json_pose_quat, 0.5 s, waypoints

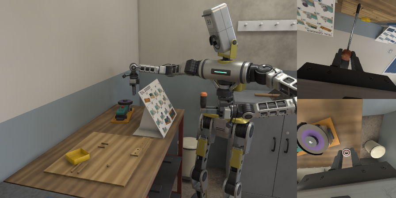R 102 -701 124, 0 0 -100, -85 -52 0, 25. L 409 46 216, 50 -87 0, 87 50 -1, 26. Base. Camera 1433 539 584, -74 -61 -27, -63 77 -1
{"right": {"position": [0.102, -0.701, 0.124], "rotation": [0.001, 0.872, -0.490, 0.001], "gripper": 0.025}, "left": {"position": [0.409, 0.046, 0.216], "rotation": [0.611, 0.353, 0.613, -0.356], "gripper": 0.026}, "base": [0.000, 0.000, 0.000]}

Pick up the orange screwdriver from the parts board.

{"right": {"position": [0.063, -0.692, 0.028], "rotation": [0.000, 0.872, -0.490, 0.000], "gripper": 0.000}, "left": {"position": [0.409, 0.045, 0.216], "rotation": [0.612, 0.352, 0.613, -0.355], "gripper": 0.001}}
